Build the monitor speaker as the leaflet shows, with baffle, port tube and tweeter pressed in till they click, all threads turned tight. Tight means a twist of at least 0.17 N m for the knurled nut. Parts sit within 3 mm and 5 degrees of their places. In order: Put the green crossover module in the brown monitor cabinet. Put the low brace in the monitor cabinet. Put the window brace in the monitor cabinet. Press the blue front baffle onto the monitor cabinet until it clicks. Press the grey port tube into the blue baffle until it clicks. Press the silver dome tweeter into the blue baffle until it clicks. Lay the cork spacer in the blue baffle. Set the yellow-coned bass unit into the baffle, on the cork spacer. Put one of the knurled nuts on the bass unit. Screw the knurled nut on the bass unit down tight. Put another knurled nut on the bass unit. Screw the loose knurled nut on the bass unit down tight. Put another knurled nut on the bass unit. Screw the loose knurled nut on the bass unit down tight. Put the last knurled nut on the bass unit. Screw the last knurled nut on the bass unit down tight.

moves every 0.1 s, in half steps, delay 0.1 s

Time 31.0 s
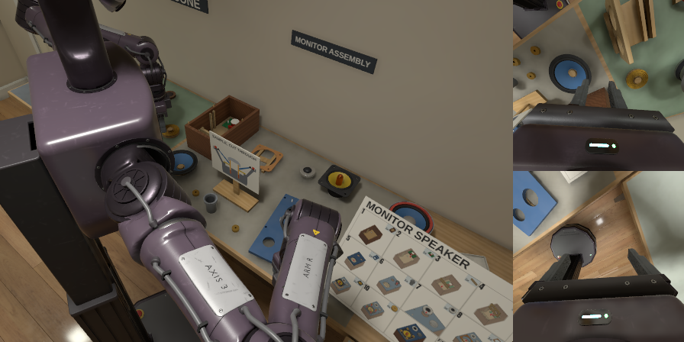C545 R522702344500600500545500411110e507608277 L415712508501600500459500591036e357604490

L390502501500438502500e451480428
L424510499500458500500e476490459
L458520500500478500500e489498482
L482516501500490500500e498502496
hold
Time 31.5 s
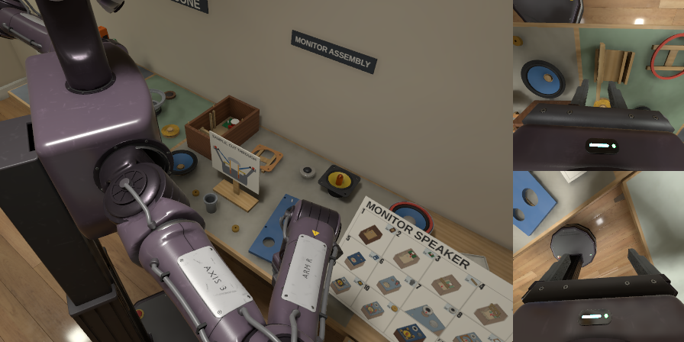C545 R522702344500600500545500411110e507608277 L393715509500600500425500566036e346599475

hold
hold
L498514496
L498530496
L498534498
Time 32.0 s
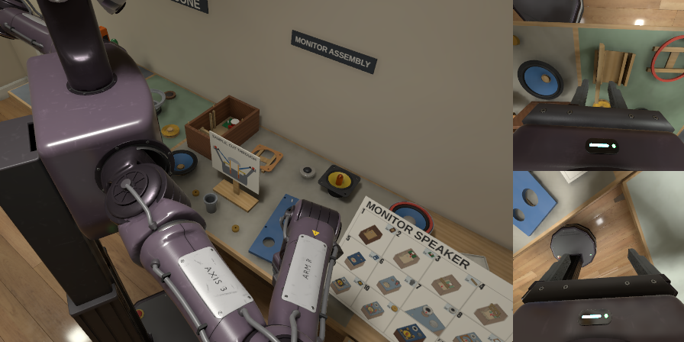C545 R522702344500600500545500411110e507608277 L393718509500600500425500566036e347600476

L498534500
L500532498
L498528498
L498516498
hold
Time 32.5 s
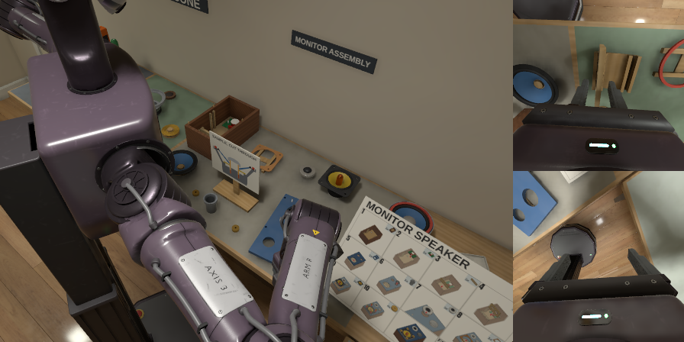C545 R522702344500600500545500411110e507608277 L393727509500600500425500566036e350602481

L500498498
L500498498500500500464
L500498498
hold
hold
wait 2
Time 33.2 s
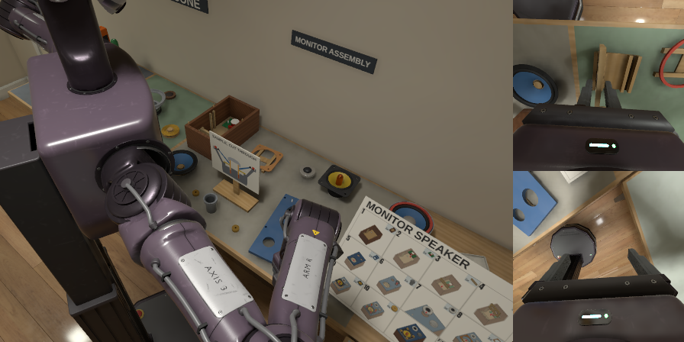C545 R522702344500600500545500411110e507608277 L393727509500600500425500566015e350602482

hold
hold
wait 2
L498476498
L498450498e483486473
L498424498e478480461
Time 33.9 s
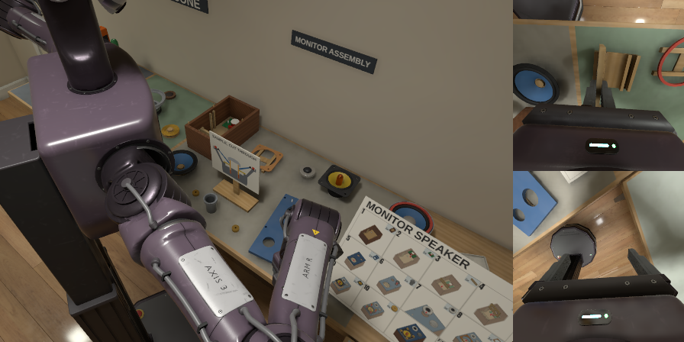C545 R522702344500600500545500411110e507608277 L393723509500600500425500566008e349602480

L502404498500502500500e478476455
L514394503500510500500e484478463
L535396512500520500500e498484490
L567426523500536502500e522498539
L596458536500552502500e550502582
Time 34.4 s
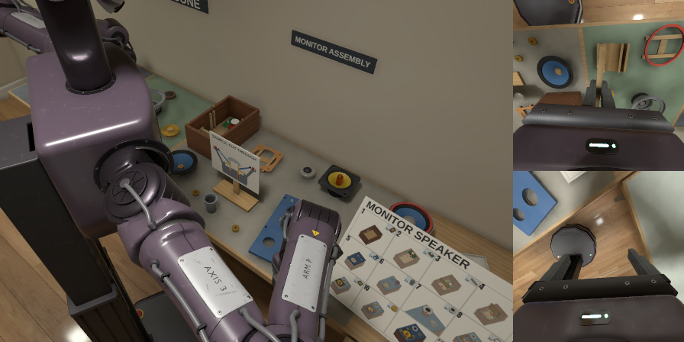C545 R522702343500600500545500411110e507608277 L398697511500600500432500574008e345596471

L610484543500560500500e568506597
L614496543500562500500e574524595
L612500539500562500500e580538587
L612498539500562498500e583544576
L610498537500562498500
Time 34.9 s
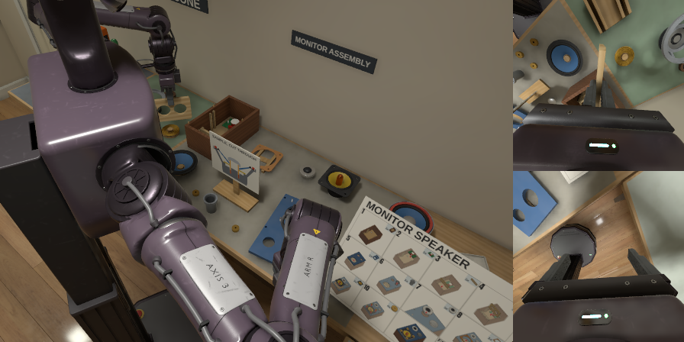C545 R522702344500600500545500411110e507608277 L429695522499600499484501599008e363601495

L610496539502562498500
L596498534502554500500
L581498528502544500500
Re502500502 L573498525500542500500e577514527
L577500529502544500500e585500524
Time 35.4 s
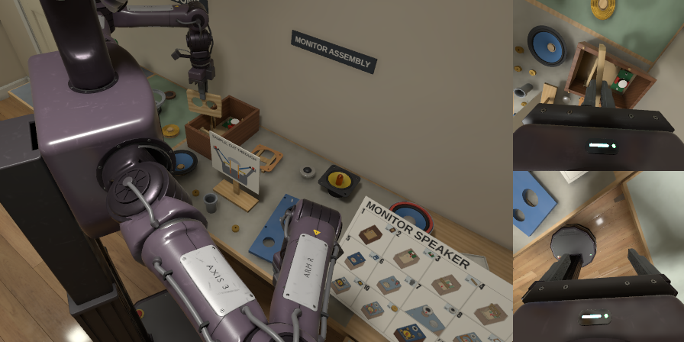C545 R523702344500600500545500411110e506608277 L457695532500600499535501594008e386613508

L581502530502544498500
L555518520502532500500
L524530507502516500500
L504520500
L496504498
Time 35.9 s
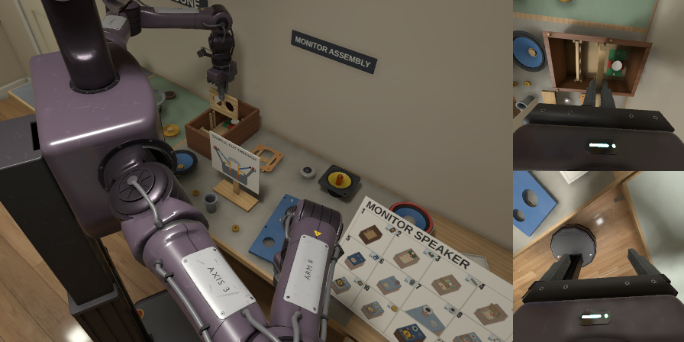C545 R523702344500600500545500411110e506609276 L472699537500600500560500580008e404614512

hold
hold
L500510498
L500520498498500500500
L498528498
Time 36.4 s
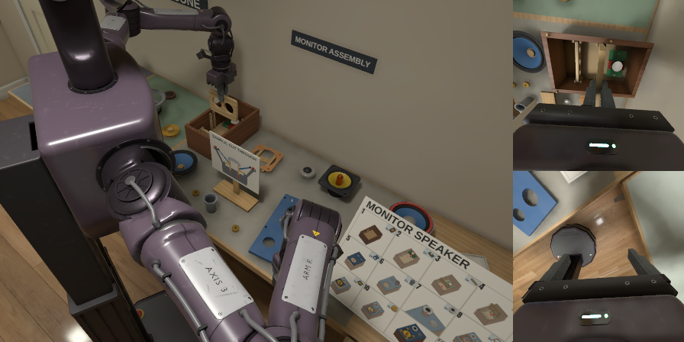C545 R522702344500600500545500411110e506609276 L471701537500600500560500580008e405615512

L498532498
L498532498
L498532496
L498534498
L498534498
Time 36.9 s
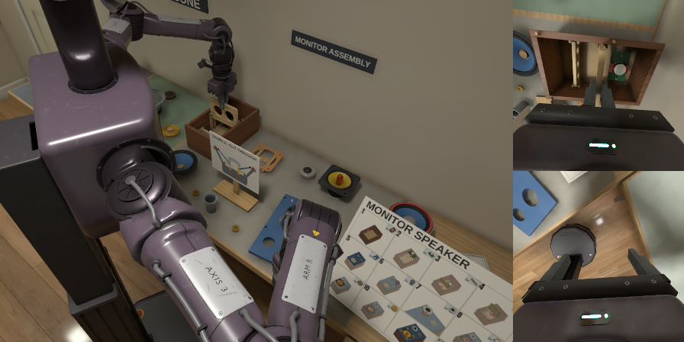C545 R522702344500600500545500411110e506609276 L471710537500600499560501580008e406617512

L498534498
L498534498
L498532498
L498532498
L500528498
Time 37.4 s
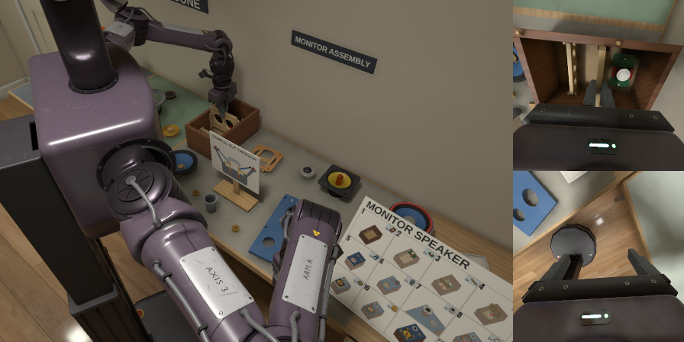C545 R522702344500600500545500411110e506609276 L471720537500600499560500580008e408621511

L500524496
L498518498
L498512498
L498504498
hold
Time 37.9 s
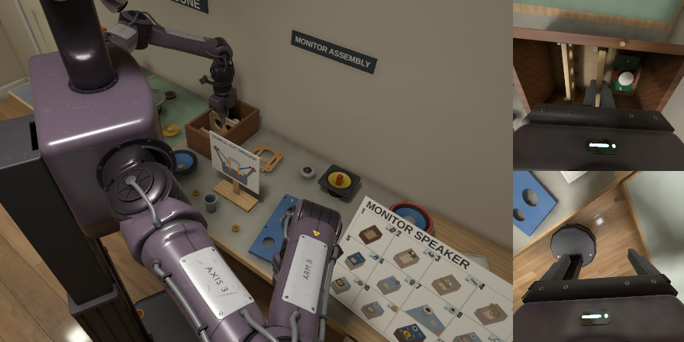C545 R522702344500600500545500411110e506609276 L471726537500600499560500580008e410623511

hold
L498500498500500500518
L498498498
hold
hold
hold
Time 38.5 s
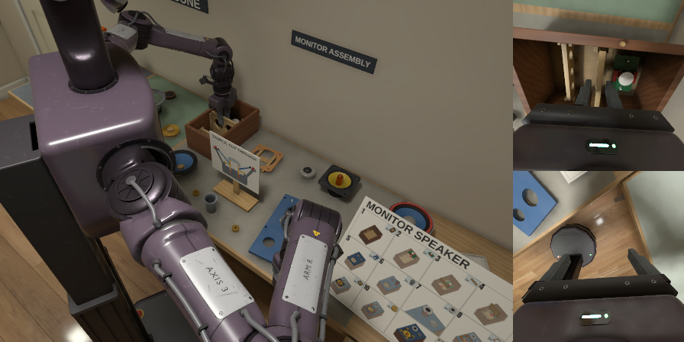C545 R522702344500600500545500411110e506609276 L471726537500600500560500580026e410623511

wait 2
L500474498
L502446496500500500540
L511418485500498500540e494470504
L527406471500496500540e502466504
L554428446500494500540e530484503
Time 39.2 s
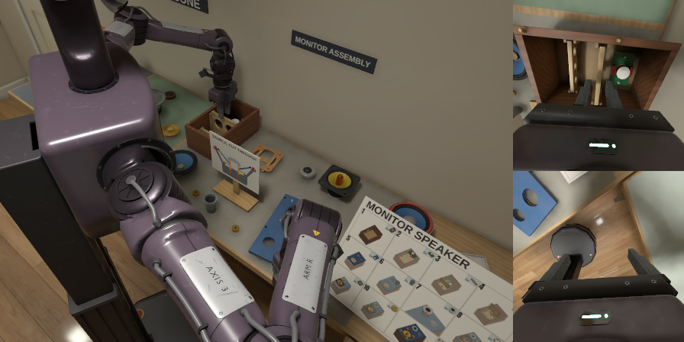C545 R522702344500600500545500411110e506609276 L472715536500600500560500580026e408619512

L579460422500492502540e560496499
L592484412500492502540e582488496
L594496410500492500531e592480492
L592498410500490500500e595476484
L590498408500490500500e605472475
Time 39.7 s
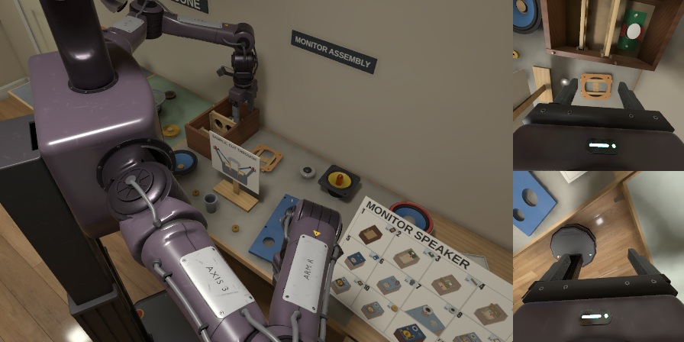C545 R523702344500600500545500411110e506609277 L494705516500600500554500584084e423614511

L586496406500490500500e601480466
Re506496504 L580496402500490498500e594484460
L571500395500490498500e586490456
Re504498506 L563500391500490500500e580500452
L553498384500490500500e578498447
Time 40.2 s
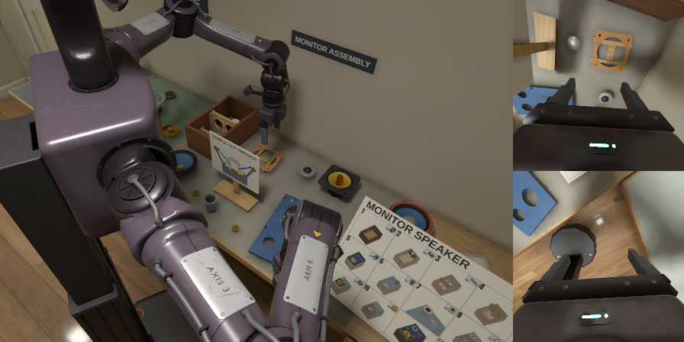C545 R522702344500600500545500411110e506609276 L517705489500600500545500589086e449609502

L541498380498492500500e570496447
L531498377498492498500e560502447
L522498375500490498500e557496441
L514500373500490500500e557500433
L512498373500490500500e553510432
